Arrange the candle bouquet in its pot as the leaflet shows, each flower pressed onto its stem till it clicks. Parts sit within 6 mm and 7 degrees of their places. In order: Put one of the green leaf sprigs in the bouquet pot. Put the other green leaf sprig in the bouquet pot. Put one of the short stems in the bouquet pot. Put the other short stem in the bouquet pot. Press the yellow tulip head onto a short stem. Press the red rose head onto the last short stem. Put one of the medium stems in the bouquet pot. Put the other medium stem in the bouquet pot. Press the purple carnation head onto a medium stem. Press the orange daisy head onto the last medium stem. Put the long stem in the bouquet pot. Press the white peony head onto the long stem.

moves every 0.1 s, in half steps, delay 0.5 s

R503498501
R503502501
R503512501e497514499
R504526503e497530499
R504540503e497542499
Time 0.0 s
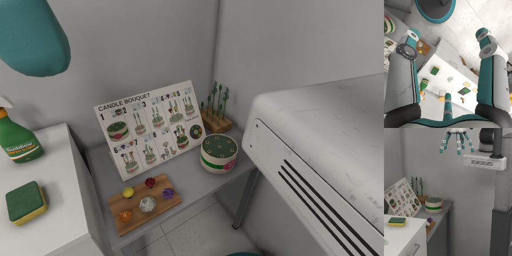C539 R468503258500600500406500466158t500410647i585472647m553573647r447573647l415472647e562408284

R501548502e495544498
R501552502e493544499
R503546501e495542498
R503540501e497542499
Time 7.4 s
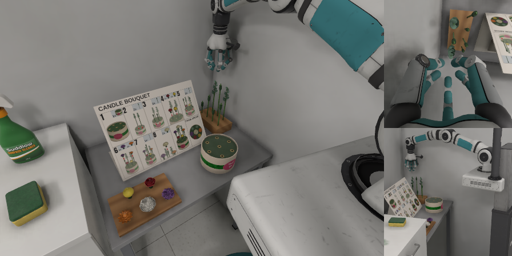C539 R532581471504600508403502526034t500475646i523492646m514520647r486520647l477492646e555500369

R503520496
R501538493
R498550492
R499560494
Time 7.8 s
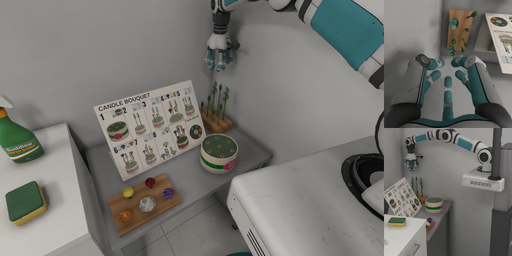C539 R532581471504600508403502526034t500475646i523492646m514520647r486520647l477492646e555500369

R502560495
R503550496
R504538498
R501528497
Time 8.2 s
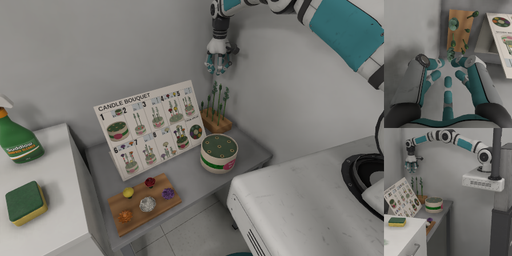C539 R532587470504600508403502526034t500475646i523492646m514520647r486520647l477492646e555501369

R501524497
hold
R504502498
hold
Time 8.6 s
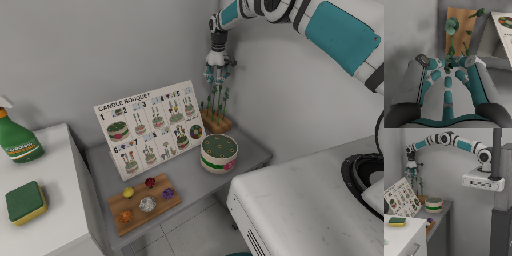C539 R532598470504600508403502526034t500475646i523492646m514520647r486520647l477492646e555505370

hold
Ri499500500m499498500r501499500l501500500
Rt500504500i496501500m497496500r503496500l504501500
hold
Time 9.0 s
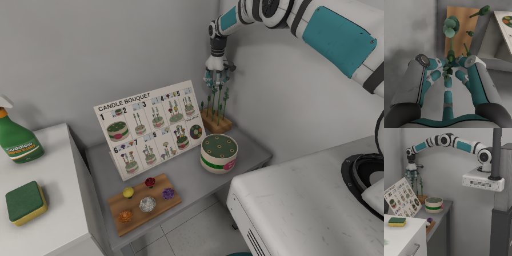C539 R532603470504600508403502526034t500475646i523492646m514520647r486520647l477492646e554508371

Rt500504501i496502500m497496500r503496500l504501500
Rt500504501i496502500m497496500r503496500l504502500
Rt500504500i496502500m497496500r503496500l504502500
Rt500505500i495501500m497495500r503495500l505502500
Rt500505500i495501500m497495500r503495500l505501500
Rt500501499i499500499m499498499r501498499l501500499
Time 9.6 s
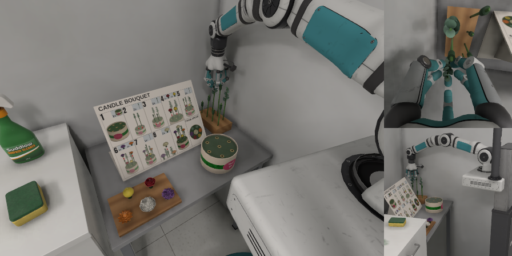C539 R532603470504600508403502526026t500478646i520493646m512517647r488517647l480493646e554508371

Rt500507496i490503494m494491494r506491494l510503494
Rt500513491i482506488m489484487r511484487l518506488
Rt500517489i477508484m486480483r514480483l523508484
R501496497i478507485m486481484r514481484l522508485
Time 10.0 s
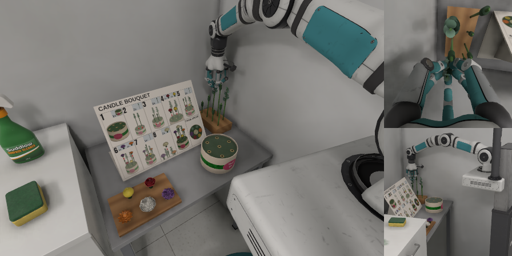C539 R532603470504600508403502526017t500483647i516495647m509513647r491513647l483495647e554508371

R501486497r513482486
R501476497t500516491m487482486
R504462498i479506486m487482485
R504452498
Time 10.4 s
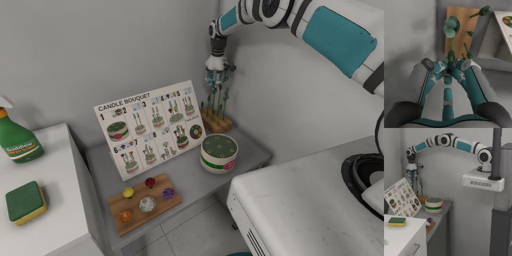C539 R532603470504600508403502526014t500484646i515495646m508511646r492512646l485495646e554508371

R502446499
R501442497
R501430497
R502416495
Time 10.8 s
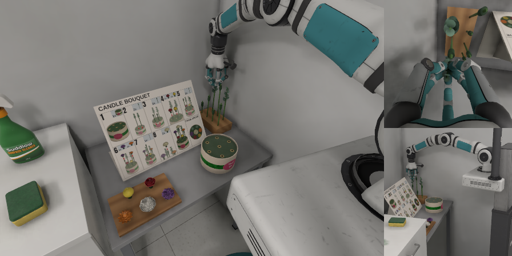C539 R532600470504600508403502526013t500484646i515496646m508511646r492511646l485495646e554507371

R498402488
R495396478
R490400460
R486408442
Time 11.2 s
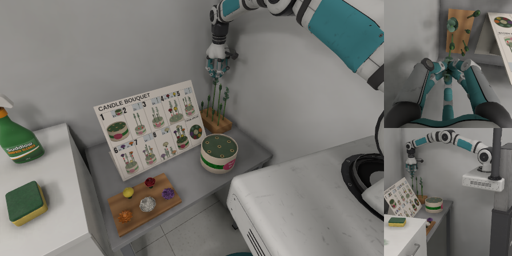C539 R532588470504600508403502526013t500484646i515495646m508511646r492511646l485495646e555502369

R481422424
R482436413
R486452404498500501500
R491464396
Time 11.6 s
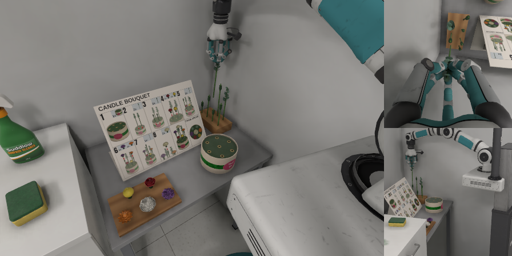C539 R531568467504600508403502526013t500484646i515495646m508511646r492511646l485495646e555492365

R498480393
R502492391497500499500
R507506393
R513520394
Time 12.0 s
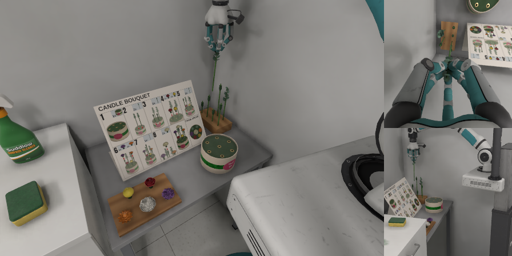C539 R527553451504600508403502526013t500484646i515495646m508511646r492511646l485495646e556472352

R518538400498500501500
R522554412
R520572435
R515582459
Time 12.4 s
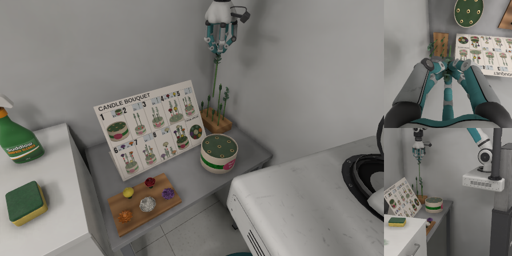C539 R526550428504600508403502526013t500484646i515495646m508511646r492511646l485495646e558457335

R508578480
R505564493498500501500
R504546498
R504528498t500516490i478505486m487482486r512481486
